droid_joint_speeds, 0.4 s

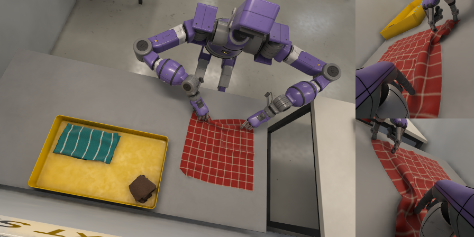R joints 108 59 -82 130 61 -52 27, 457 -81 818, 6 6 -100, 64 76 9, 41, tips 16 8 123, 15 84 125, 6 44 74, -10 41 66. L joints 127 78 -104 130 77 -39 9, 449 190 817, 6 -6 -100, -69 72 -9, 43, tips 15 -6 123, 15 -85 126, 7 -44 74, -10 -40 66. Torso joints 290. Base. Camera 939 -240 1882, -38 4 -93, -20 97 12

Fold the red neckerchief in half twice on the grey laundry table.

[-0.01, 0.06, 0.01, 0.06, -0.01, 0.00, 0.01, 0.47, 0.000, 0.003, -0.001, 0.000, 0.000, 0.000, 0.000, 0.000, 0.000, 0.000, 0.000, 0.000, 0.00, 0.07, 0.01, 0.05, 0.01, -0.01, -0.03, 0.49, 0.001, -0.008, 0.001, 0.000, 0.002, 0.000, 0.000, 0.000, 0.000, 0.000, 0.000, 0.000, 0.000, 0.000, 0.000, 0.000]
